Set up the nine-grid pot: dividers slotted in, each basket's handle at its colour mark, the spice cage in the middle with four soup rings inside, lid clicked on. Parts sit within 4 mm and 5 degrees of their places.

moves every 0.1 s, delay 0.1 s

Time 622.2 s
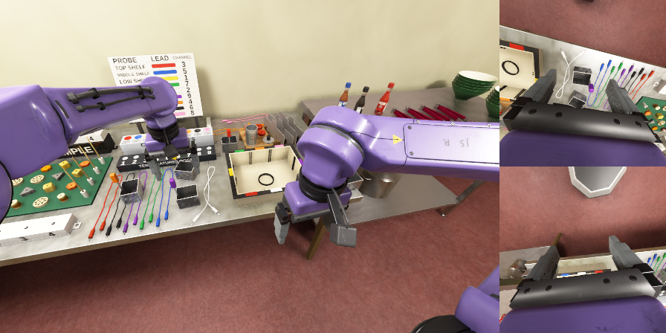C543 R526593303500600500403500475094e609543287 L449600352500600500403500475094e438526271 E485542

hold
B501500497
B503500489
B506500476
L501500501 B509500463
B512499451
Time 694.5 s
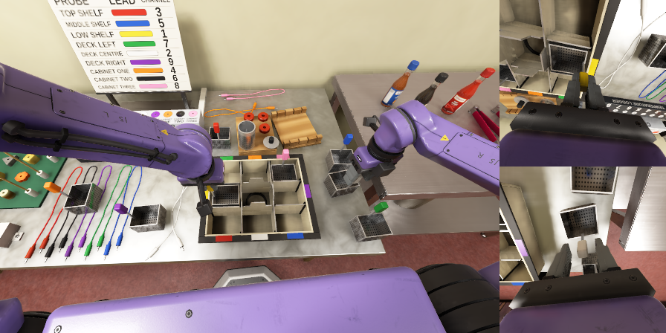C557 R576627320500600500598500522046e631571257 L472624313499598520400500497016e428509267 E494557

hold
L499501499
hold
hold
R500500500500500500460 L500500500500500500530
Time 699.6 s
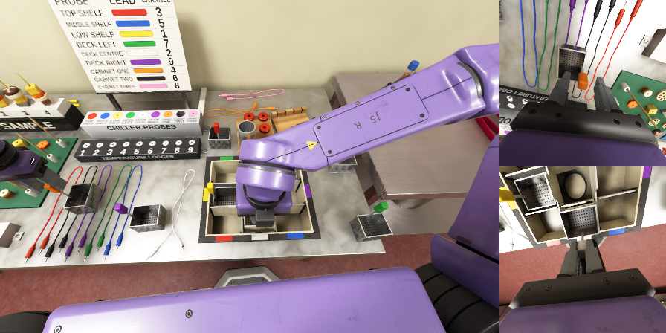C557 R505615287501600500600499503016e582529298 L362627314500600500401500486046e364573230 E494557

R501535500
R500525500
R500513500
hold
hold
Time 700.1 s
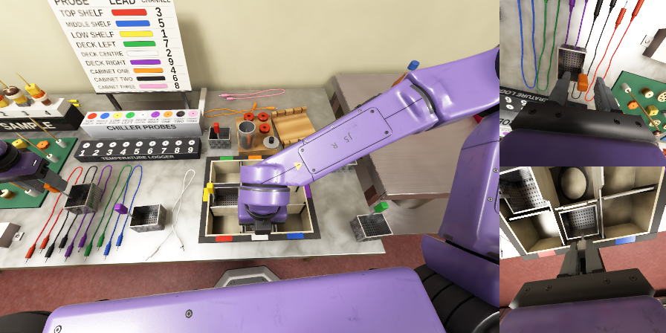C557 R505626287501600500600499503016e579533302 L362627314500600500401500486046e364573230 E494557

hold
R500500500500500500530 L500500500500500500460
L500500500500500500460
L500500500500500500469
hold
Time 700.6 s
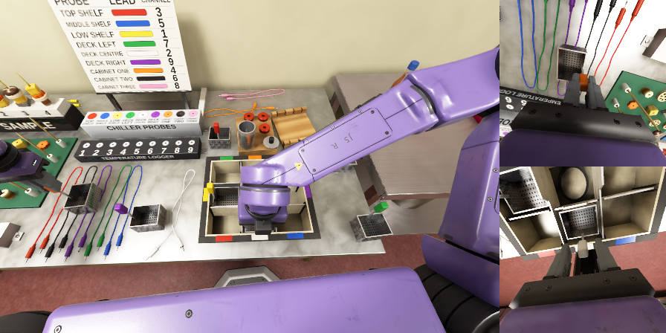C557 R505626287500600500600499503046e578533302 L361627314500600500401500486016e364573230 E494557

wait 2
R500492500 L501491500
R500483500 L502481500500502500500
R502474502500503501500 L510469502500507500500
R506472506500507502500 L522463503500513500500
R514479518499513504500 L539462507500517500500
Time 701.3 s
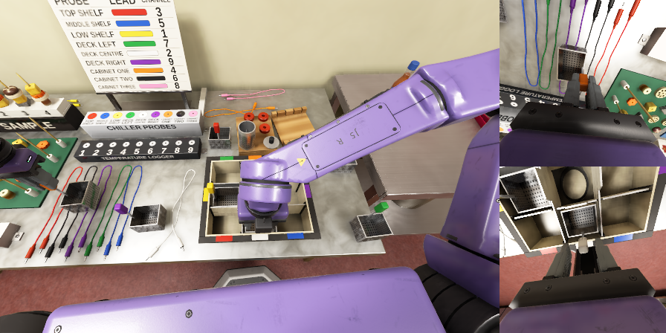C557 R506620287500600500600500501046e583531299 L363621314500600500400500491017e365572231 E494557

R522488529499518505500 L553466510500520500500
R528496538499521505500 L561472512500521500500
R531498541499522505500 L565475512500521500500
R532499540499523505500 L566478512500521499500
R532499540498523505500 L567480511500521499500
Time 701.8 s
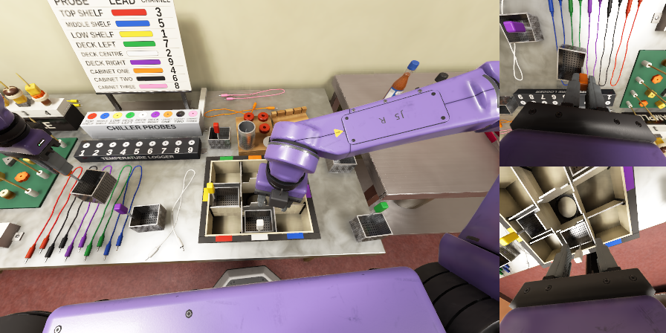C557 R515615300493600500596507474046e601536291 L386607319499600500402499520016e366558239 E494557

R533499539498523505500 L567482512500521499500e514463530
R534499539498522505500 L567482512500521499500e518465533
R535499538498522505500 L568483513500521499500e521467535
R535499538497523505500 L568483513500522499500e525467536
R536499537496523505500 L568484513500522499500e528470537
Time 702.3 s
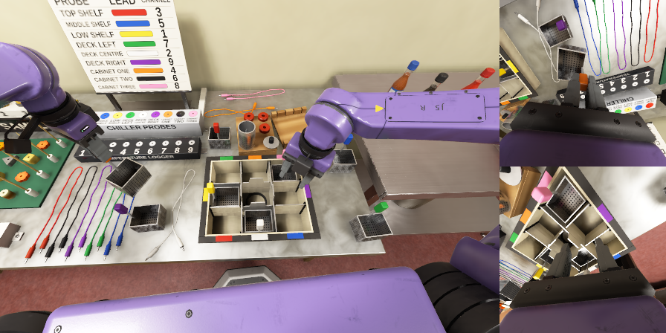C557 R530615317484599500581513443046e615545282 L415599324499600500413499550016e374542253 E494557

R536499536496523506500 L568484513500521499500e532473538
R537499535496522506500 L568485513500521499500e535476538
R537499534495522505500 L568486513500521499500e537479537
R538499534495522505500 L569487513501521499500e540483537
R538499533494522505500 L568488513501521499500e543487536
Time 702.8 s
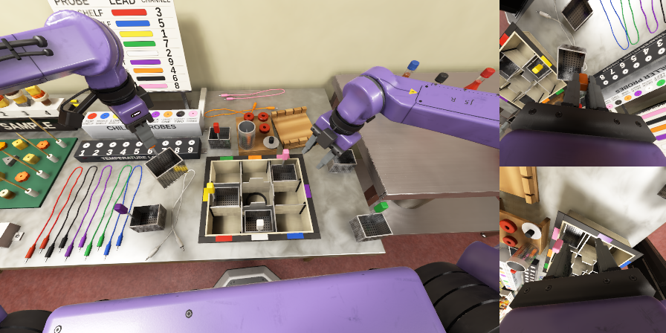C557 R546615333475597500556514418046e621552276 L444593329499600499434500575016e389531270 E494557

R539499533494522505500 L569489513501521499500e546490535
R540498532494521505500 L569490514500522499500e548494534
R540499531493521505500 L570492514500522499500e551497533
R541499530493521506500 L570495514500522499500e553502532
R541499530493521505500 L569500513501521499500e554506530
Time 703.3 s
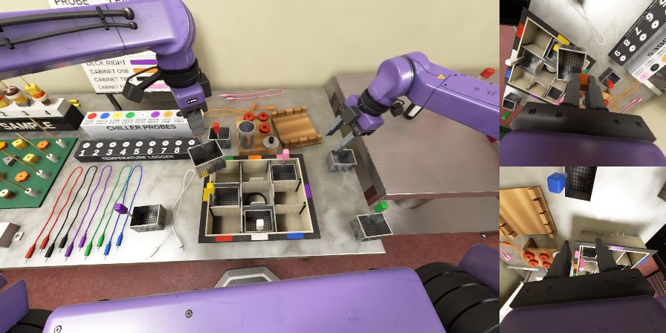C557 R563614347467594500525508404046e623555274 L474588334499600499461500592016e411528284 E494557

R540499528493521505500 L568506513501521499500e555512528
R531502522494516504500 L562517512501520499500e551518525
R521505515496511503500 L553526511501519499500
R510505507498505501500 L535530508501515499500
L518527504500510499500
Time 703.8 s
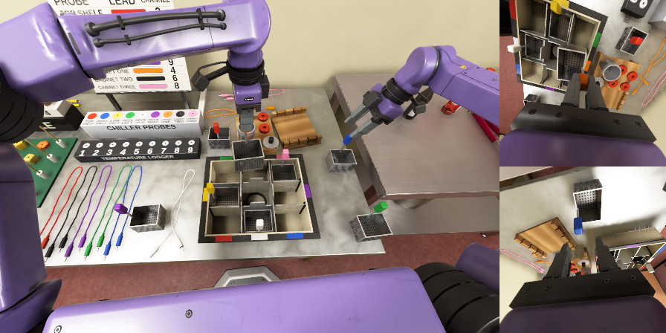C557 R577615357461592500500500400046e622556276 L501594339499600500490500600016e432535294 E494557

L505518502
hold
R499499500
hold
hold
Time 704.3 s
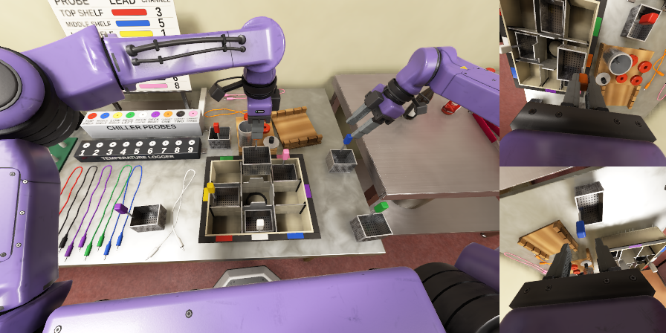C557 R578615357461592500499500400046e622556277 L504600340500600500497500600016e433538296 E494557

hold
hold
R500505500 L500505500501500500500
R500511500 L501512501
R500522500 L501520501
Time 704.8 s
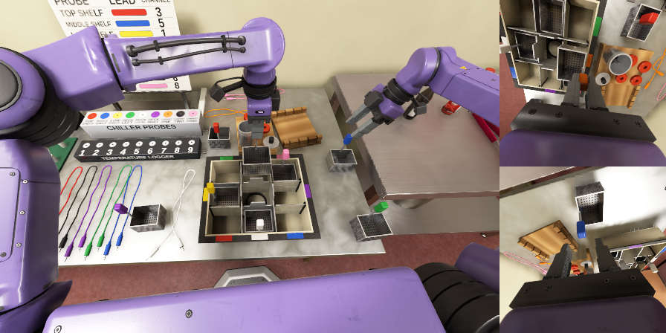C557 R578617357461592500499500400046e622556277 L504601340500600500497500600016e433538296 E494557

R499528500 L500526501e498513506
R499528500 L500531501e498516507
R500521499 L499536500e498518508
R500511500 L500540500e500519508
L499541500
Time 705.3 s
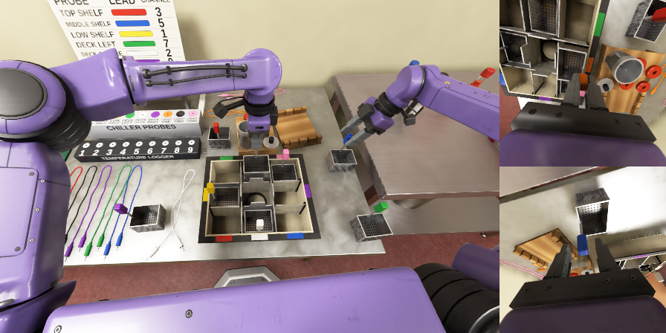C557 R578627357461592500499500400046e622558278 L504615340500600500497500600016e433545299 E494557

L500535499
L500524499
L500512499
hold
R500500499
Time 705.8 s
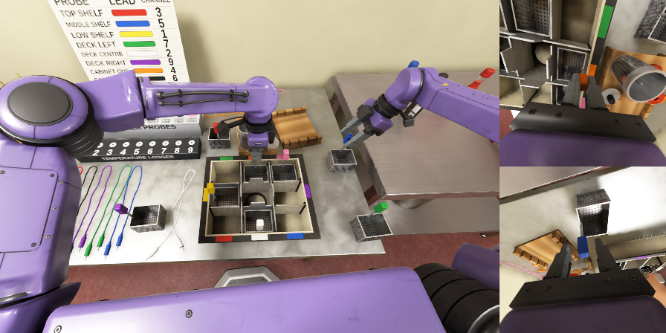C557 R578627357461592500499500400046e622558278 L504626340500600501497499600016e433549301 E494557

hold
hold
R500500500500500500460 L500500500500500500530
R500499500500500500460
R500499500500500500472
hold
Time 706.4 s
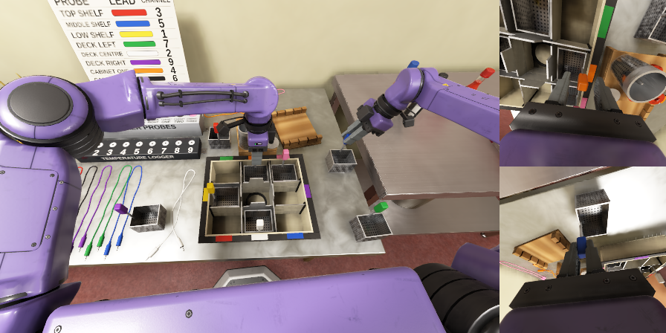C557 R578627357461592500499500400016e622559278 L504626340500600501497499600046e433549300 E494557

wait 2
R499491499500498500500 L499493500
R498482498500495500500 L499484500
R495471495500489500500 L498470502
R491467491500483500500 L494463505e494486494
R487468487500478500500 L484466514500501500500e490491496
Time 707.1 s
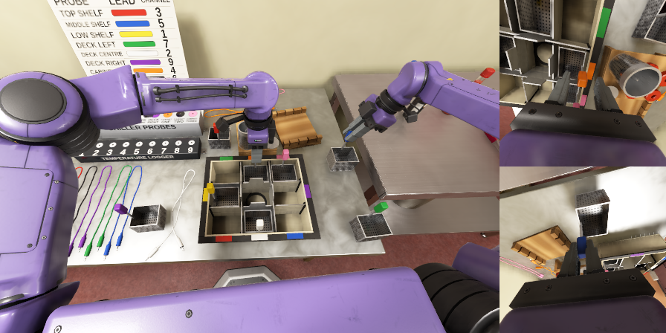C557 R577621356461592497507500400016e621556278 L504619340500600501497499600046e432545299 E494557

R485474485500476500500 L472477524e485499498
R484480483499476500500 L461490535e483506500
R484484483499476500500 L455498541499501500500e484512502
R484486482499476500500 L452502543500502500500
R484488482500476500500 L452503543500502500500
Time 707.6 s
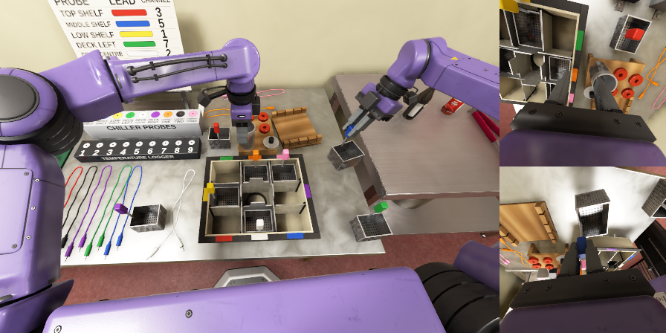C557 R571610349465592484541500409016e619551280 L490612353500600500498500600046e426548299 E494557

R484490481500476500500 L454504541500502500500
R484491481500476500500 L458506537
R484493481500476500500 L469508528
R485493481500476500500 L481510517
R485494481500476500500 L492508508
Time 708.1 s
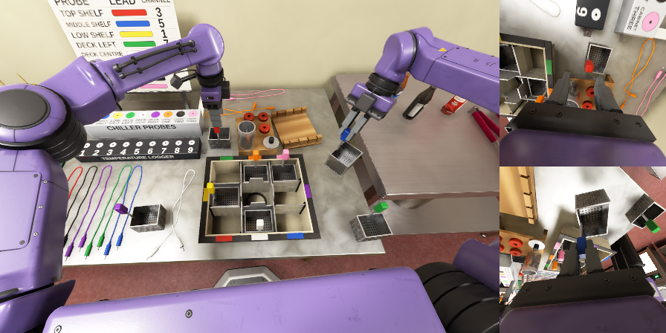C557 R564606341473592473571500430016e616547282 L472614369500600499500501600046e425553300 E494557

R486494480499476500500
R486496480499476500500
R486496481500476500500
R486497481500476500500
R486496481500476501500
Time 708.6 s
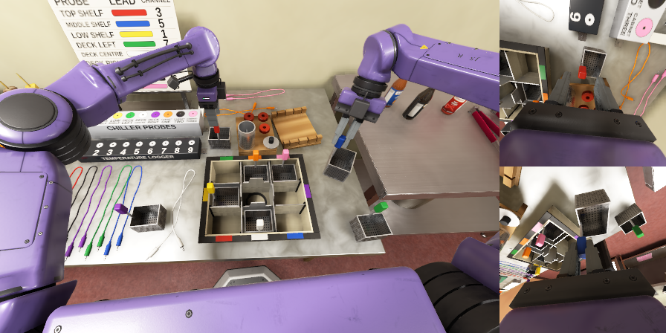C557 R558604333485592464592500460016e613543284 L471616370500600500500500600046e425554301 E494557

R487497481499476500500
R487497481499476500500
R487498481500476500500
R487499481500476500500
R488499481500476500500
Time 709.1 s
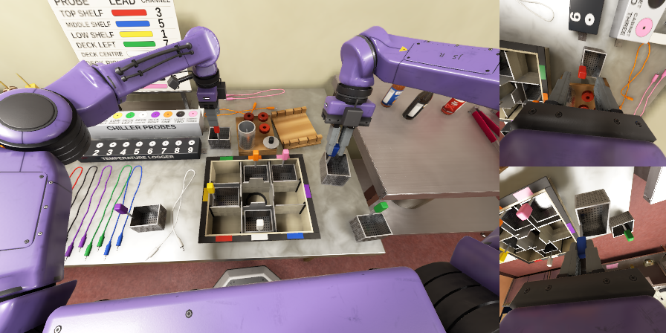C557 R552603325498592461600500496016e609539286 L471616370500600500500500600046e425554301 E494557

R488499481500476500500
R488498481500476500500
R488498481500476500500
R488498481500476500500
R489499481499476500500
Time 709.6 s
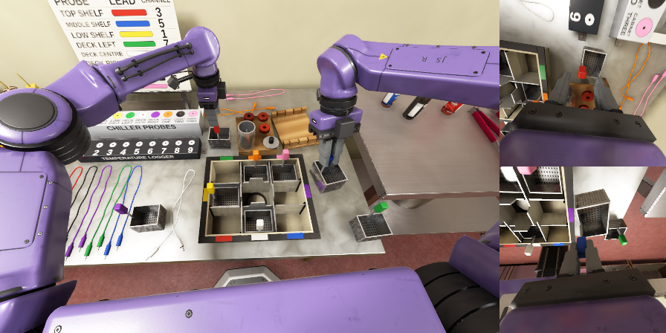C557 R546603317513592463595500532016e605535287 L471616370500600500500500600046e425554301 E494557

R489499481499476500500
R489499481499476500500
R489499481500476501500
R489498481500476501500
R489498480500476500500
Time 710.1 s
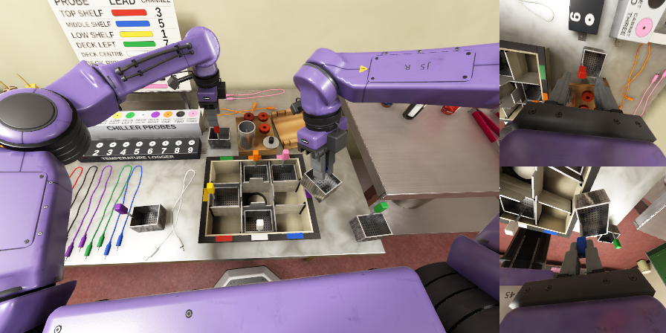C557 R542602308525592470577500564016e600531288 L471616370500600500500500600046e425554301 E494557

R489498480500476500500
R489499481500476500500
R489499481500476500500
R489499481500477500500
R489499480500477500500
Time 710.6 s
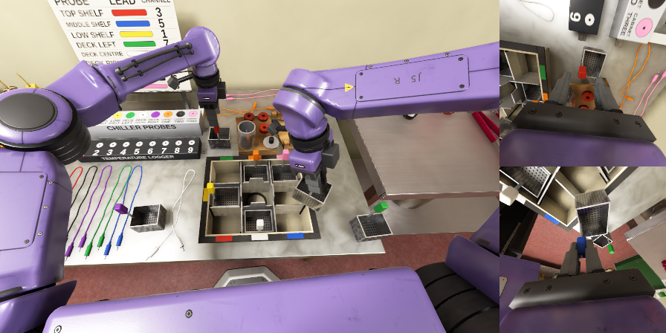C557 R537602300534592481549500587016e595527289 L471616370500600500500500600046e425554301 E494557

R489499480499476500500
R490499480499476500500
R490499481499476500500
R490499481500477501500
R491502484500480501500
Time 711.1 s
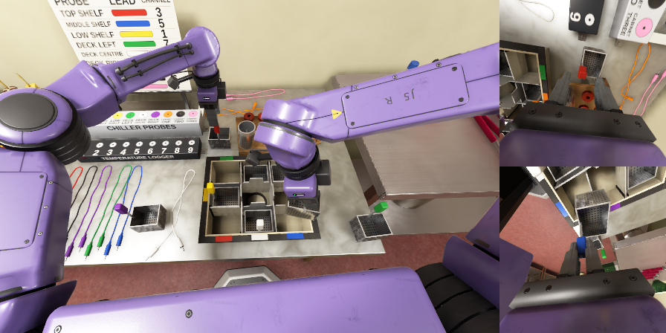C557 R532602292539592494515500599016e589524289 L471616370500600500500500600046e425554301 E494557

R493504487500485500500
R496505493500491500500
hold
hold
hold
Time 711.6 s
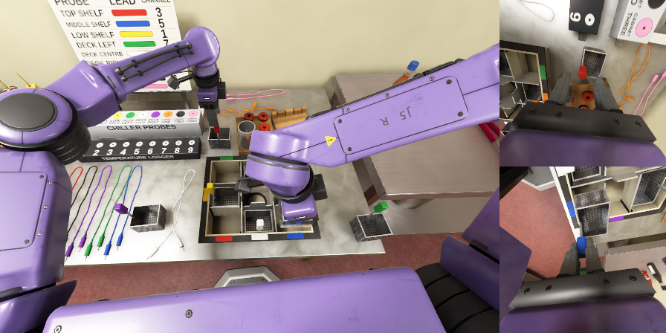C557 R530603287539592501497500600016e587523290 L471616370500600500500500600046e425554301 E494557

hold
hold
hold
R501506500 L500505500
R501514500 L501511499e497507500
R501525500 L501521499e498512502
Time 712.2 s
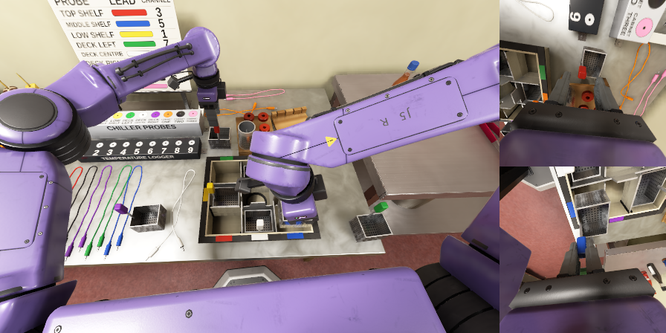C557 R530605288539592501497500600016e587523291 L471617370500600500500500600046e424555301 E494557

R500533500 L500528500e498516503
R500541500 L500527500
R500546500 L500521500
R500540500 L500511500
R500529499
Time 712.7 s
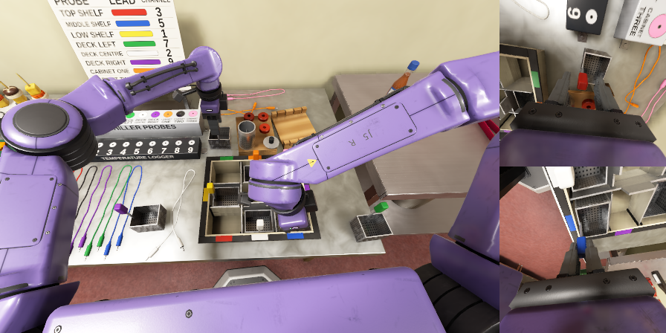C557 R530622287539592501497500600016e581530299 L471627370500600500500500600046e424560302 E494557

R500515500
hold
R500501500
hold
hold
R500500500500500500530 L500500500500500500460
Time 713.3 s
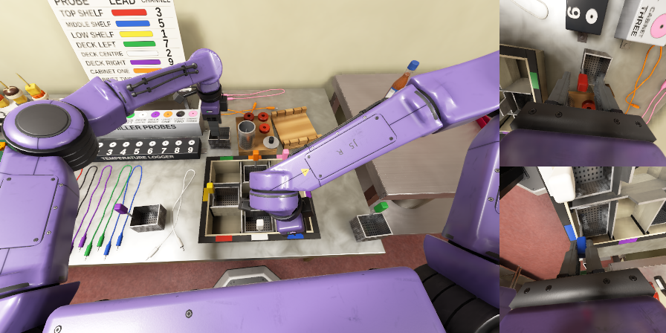C557 R530626288539592501497500600016e580532301 L471627370500600500500500600046e424560302 E494557

L500500500500500500460
L500500500500500500460
hold
hold
L500500500500500500475
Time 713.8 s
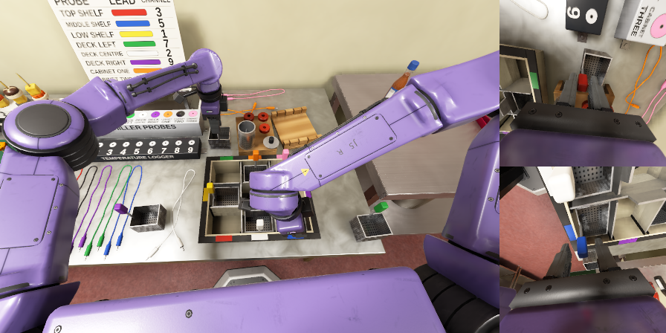C557 R530626288539592501497500600046e580532301 L471627370500600500500500600016e424560302 E494557

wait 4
R500491499 L500491499
R500483500 L500481498
R501473501500502501500 L501466491
R503470504501505501500 L503456481
R510476513503511503500 L505453467e478468486
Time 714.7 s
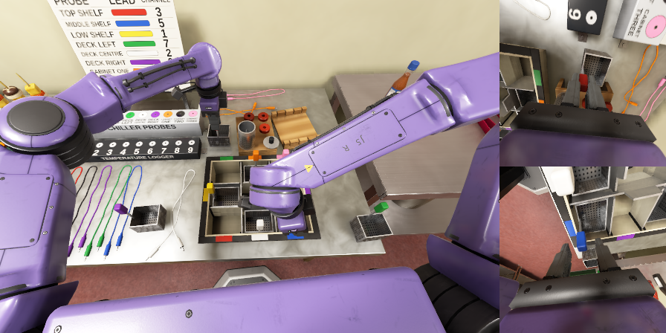C557 R530620288538592501498500600046e584529297 L471620368500600500500500600016e422554300 E494557

R517486522504517504500 L506456455500499500500e473467482
R523496528505521505500 L507461446e471468479
R525499529504522505500 L508464441e474468477
R526500527504522505500 L508467439e477470476
R527500524504523504500 L508468438499499500500e480471475
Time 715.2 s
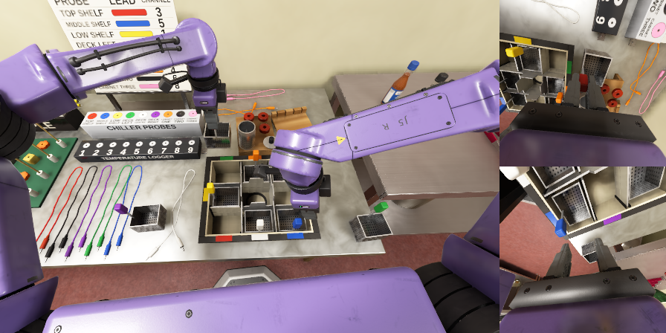C557 R538615298532595497524495597046e600532289 L474602348500600501499499600016e410540291 E494557

R527500520504523504500 L508470437e483473475
R528500518504523503500 L509471437e486474474
R529499514503523504500 L509474436e488476474
R530499512503523503500 L509476435499499500500e490477474
R531499508502523503500 L509481433e491479475
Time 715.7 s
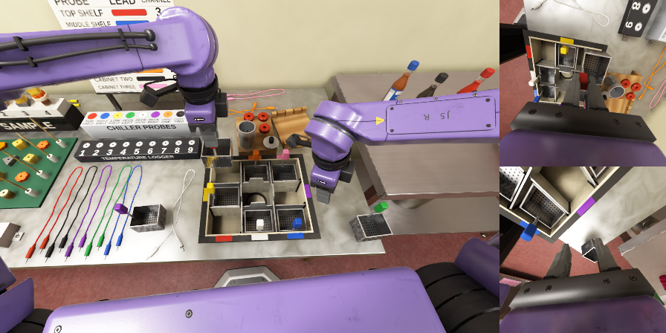C557 R550614306523597492556494583046e614539279 L478590321500600501499499600016e403529280 E494557

R531500505502523503500 L509487433e492481476
R532500502501523503500 L509499434e494486480
R532500499501523502500 L508513438499499500500e497491486
R533500496500523502500e525543469 L507531449e500498497
R533500493500523501500e523556468 L505544464e503504507
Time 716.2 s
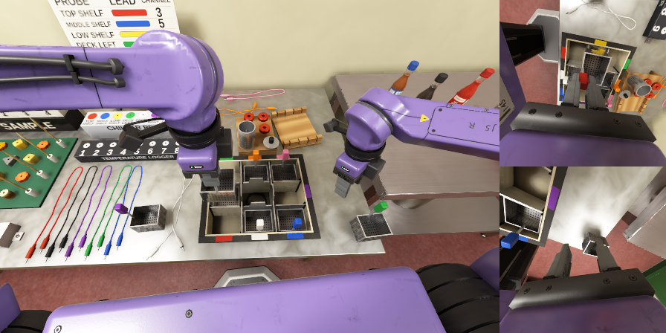C557 R564614307514598487581496559046e626552266 L481588294500600501497499600016e401523272 E494557

R534500490499523501500 L503544480499500500500e505508513
R534500488499524501500e513569467 L501535491
R534500484498524501500e507563463 L500519497
R534500480498523501500e502549460
R529502481498519500500e500531464
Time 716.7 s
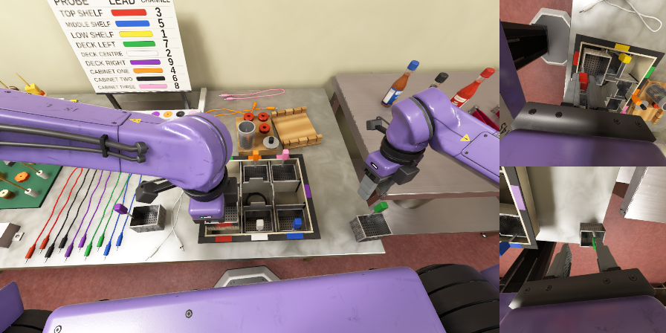C557 R578614302505598483596500527046e631580250 L482603286500600500497500600016e402526276 E494557

R522505485498514499500e500515471
R513505492499508499500
hold
hold
hold
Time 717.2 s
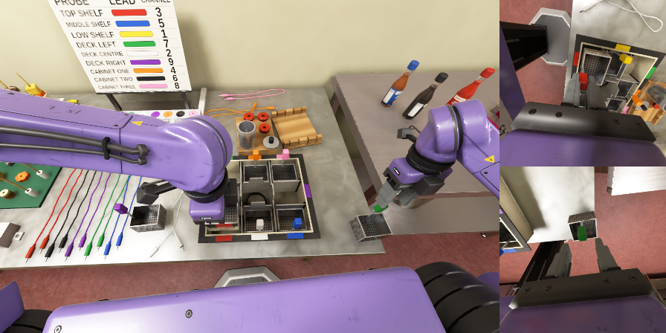C557 R586615297502598481599501511046e631585242 L482603286500600500497500600016e402526276 E494557

R500500499
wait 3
L499498500
L499495500
L499495500500500499500
hold
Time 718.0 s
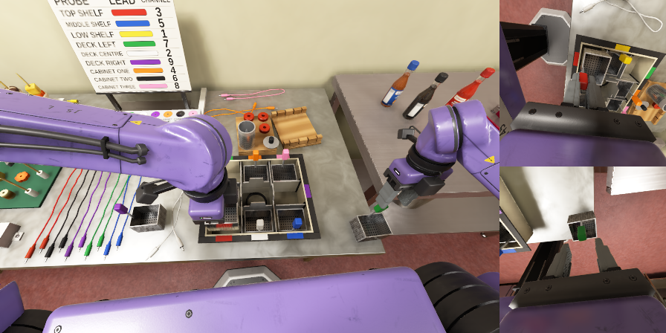C557 R586615297502598481599500511046e631585242 L482602286500600500497500600016e402525275 E494557

hold
hold
hold
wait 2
R500505500 L500506500
R500511501 L500514500
